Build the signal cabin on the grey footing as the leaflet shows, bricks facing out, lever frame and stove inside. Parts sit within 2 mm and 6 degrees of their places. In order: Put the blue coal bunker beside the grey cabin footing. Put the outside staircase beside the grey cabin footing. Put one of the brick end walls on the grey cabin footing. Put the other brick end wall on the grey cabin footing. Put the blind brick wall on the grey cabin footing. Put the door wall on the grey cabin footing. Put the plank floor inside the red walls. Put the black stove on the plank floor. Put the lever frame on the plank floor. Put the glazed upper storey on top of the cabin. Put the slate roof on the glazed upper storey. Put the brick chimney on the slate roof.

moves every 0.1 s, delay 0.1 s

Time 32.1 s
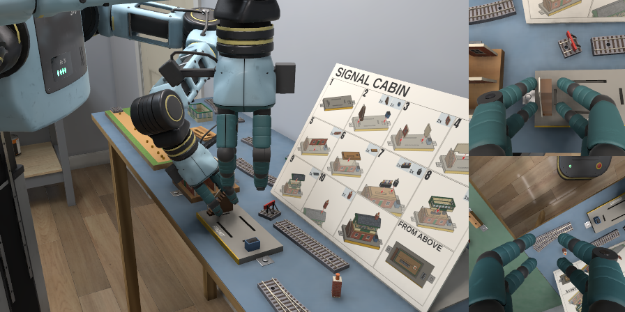C522 R504553374500600500504500600027t519478631i519522631m481522631r481478631e436502339 L494601449544586525544503410024t519520631i519480631m481480631r481520631e484532507

L500460502498491502500e503477502
L503458508496478506500e504465504
Re501502500 L505461514492464509500e503461509
L508470521488453511500e502469519
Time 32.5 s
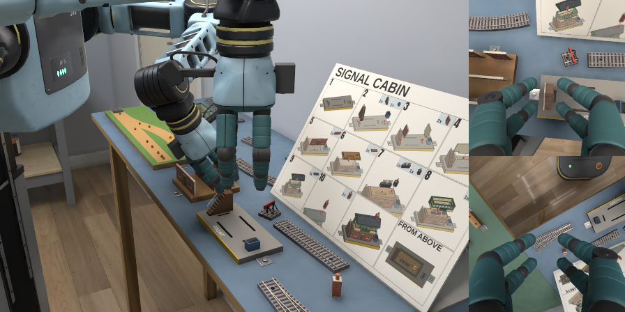C522 R504553374500600500504500600027t519478631i519522631m481522631r481478631e436502339 L494589450537588528557503418024t519520631i519480631m481480631r481520631e485525508

Re501498500 L510479527486449510500e501486532
L511488531484447509500e501501542
L511494533483447506500e499509548
L510501534483447504500e495511554
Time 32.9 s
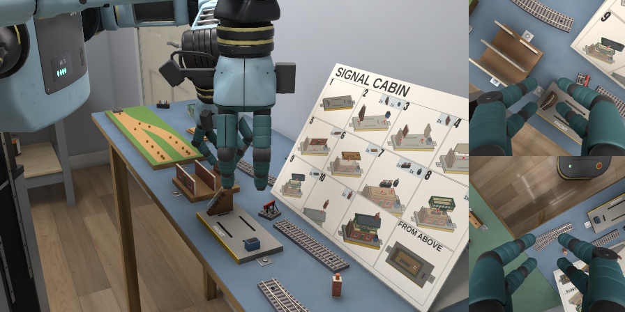C522 R504553374500600500504500600027t519478631i519522631m481522631r481478631e436502339 L497582458510596526593501462024t519520631i519480631m481480631r481520631e486518518

L509505533483448501500
L508512529484452499500
L506517524486458497500
L504519517490467497500
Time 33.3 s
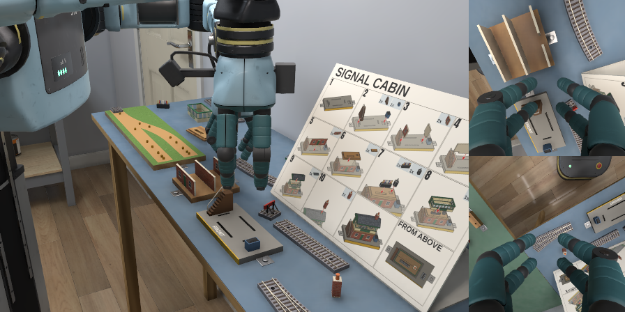C522 R504553374500600500504500600027t519478631i519522631m481522631r481478631e436502338 L500585468498600509598500520024t519520631i519480631m481480631r481520631e483522536

L502517511493476497500
L500512505496486498500
L500506503
hold
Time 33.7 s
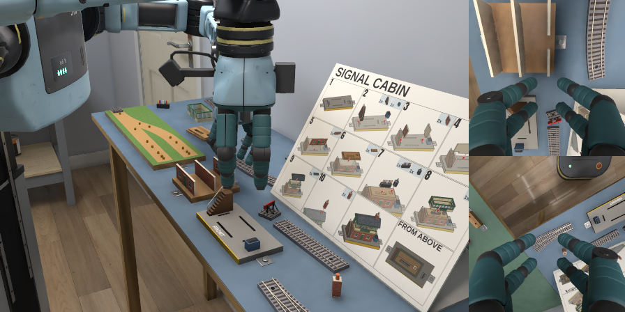C522 R504553374500600500504500600027t519478631i519522631m481522631r481478631e436502338 L501590471500600500589500546024t519520631i519480631m481480631r481520631e480526544

L499500501
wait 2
L499508501t500498500i500503499m500502500r500498500
L500517501500501500500t500493498i500511496m500510497r500490497
L500524501t500498500i500504499m500503500r500497500
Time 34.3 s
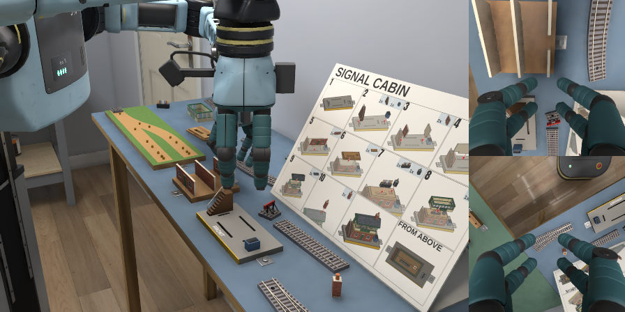C522 R504553374500600500504500600027t519478631i519522631m481522631r481478631e436502338 L501592472500600500589500546022t519519631i519481631m481480631r481520631e480527545

L501523501t500493497i500512496m500511496r500489496
L500516501499501500500t500499500i500500501m500501500r500499500
L499508501t500502501i500495502m500497502r500503502
Lt500504502
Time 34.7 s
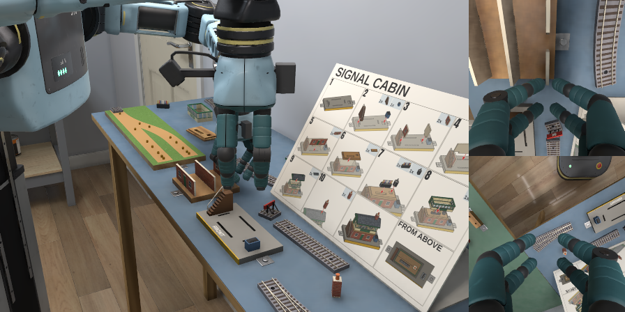C522 R504553374500600500504500600027t519478631i519522631m481522631r481478631e436502338 L502599471500600500589500545009t519514629i519489629m481488629r481512629e480530544

hold
hold
Lt500495500i500504500m500505500r500495500
Lt500495500
